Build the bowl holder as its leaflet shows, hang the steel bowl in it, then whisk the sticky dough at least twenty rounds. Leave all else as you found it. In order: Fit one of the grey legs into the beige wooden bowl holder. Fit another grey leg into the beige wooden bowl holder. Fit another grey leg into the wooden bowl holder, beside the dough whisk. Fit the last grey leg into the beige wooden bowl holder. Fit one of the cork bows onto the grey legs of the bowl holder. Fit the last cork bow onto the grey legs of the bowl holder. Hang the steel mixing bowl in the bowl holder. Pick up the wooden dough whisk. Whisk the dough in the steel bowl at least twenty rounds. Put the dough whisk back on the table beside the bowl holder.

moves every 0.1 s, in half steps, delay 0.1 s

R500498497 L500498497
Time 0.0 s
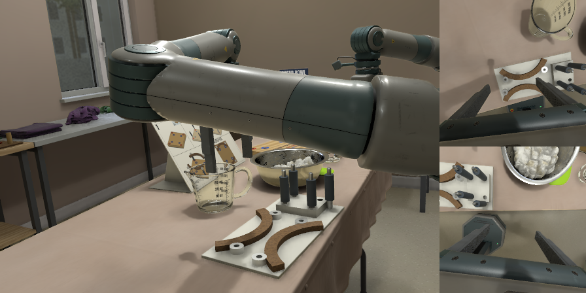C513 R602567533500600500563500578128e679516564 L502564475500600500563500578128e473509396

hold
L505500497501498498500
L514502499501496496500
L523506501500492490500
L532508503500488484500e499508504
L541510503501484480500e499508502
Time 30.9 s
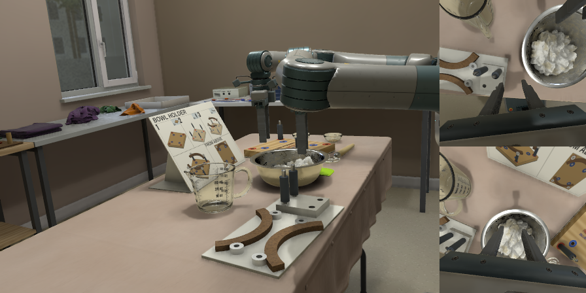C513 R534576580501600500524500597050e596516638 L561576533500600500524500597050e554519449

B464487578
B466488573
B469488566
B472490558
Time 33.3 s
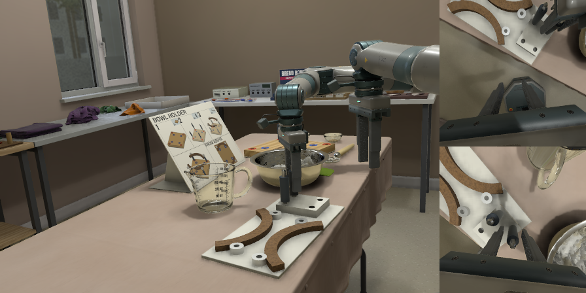C513 R547602530501600500490500599050e586530605 L589576494500600500490500600050e611519413

R503498500499500502460
R503496500499500502460
R503496500499500502460
R502498501500500500490
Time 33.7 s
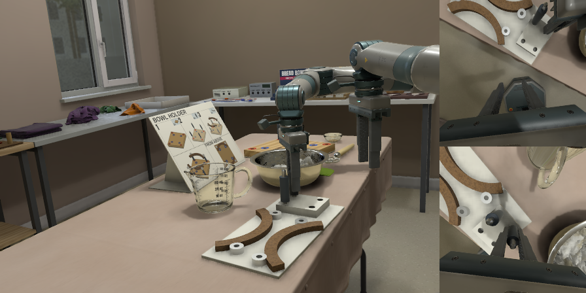C513 R547602530500600500490500599025e586530606 L589576494500600500490500600050e611519413

R502498501500500500490
R502498501500500500490
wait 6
R501496498
hold
hold
hold
hold
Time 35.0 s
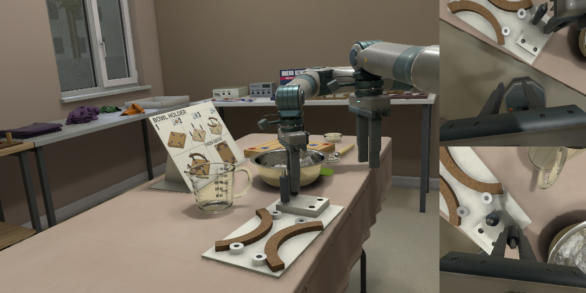C513 R547602529500600500490500599025e586530605 L589576494500600500490500600050e611519413

R502482501
R502460501
R502422501
R504390501
R511368506
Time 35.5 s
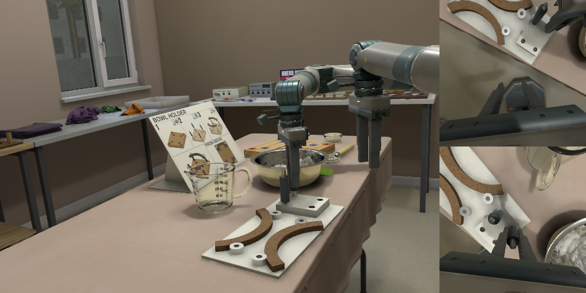C513 R547595529500600500490500599025e586525606 L589576494500600500490500600050e611519413

R519360515500504500500
R539370537500508500500
R561390558501512498500e524438562
R583424579501518498500e531454588
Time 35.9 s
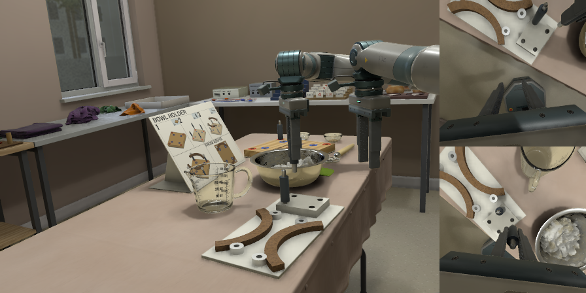C513 R550573532500600499492501600025e589514611 L589576494500600500490500600050e611519413

R598454591501520498500e537470603 L500498503
R606478598501522498500 L487498510
R609492603501524498500 L468498517
R608498602500524497500 L435498532
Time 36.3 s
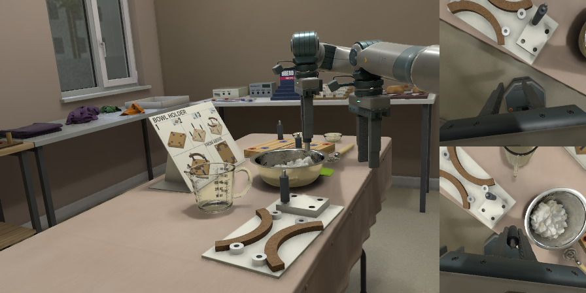C513 R565566547499600500503500600025e595509629 L588576494500600500490500600050e610519414

R603500598500522497500 L405498546
R587500580500518497500 L383500557
R565500559501514498500 L372500563
R540500533 L370500564
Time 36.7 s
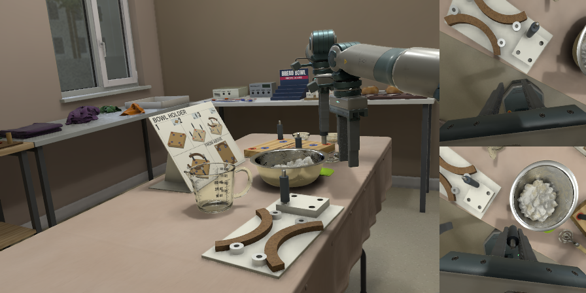C513 R581566562499600499515501599025e603510644 L573576502501600500490500600050e604520426

L368498562
L369498561e466494620
L375498560
R503498500 L397498550
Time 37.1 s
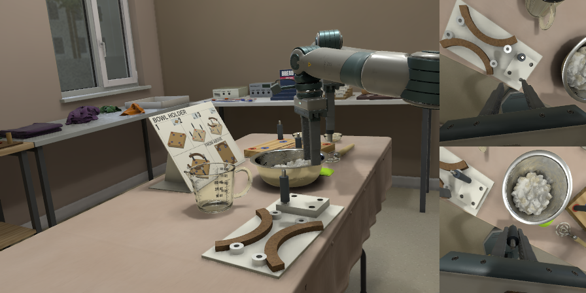C513 R584566565500600500518500598025e605510646 L551576512502600500490500600050e598519445

L425498537
L458498520
L481496508
hold
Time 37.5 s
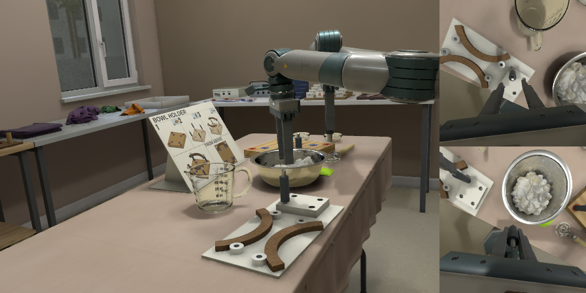C513 R584566565500600500518500598025e605510646 L539577518501600500490500600050e596519456

hold
hold
hold
hold
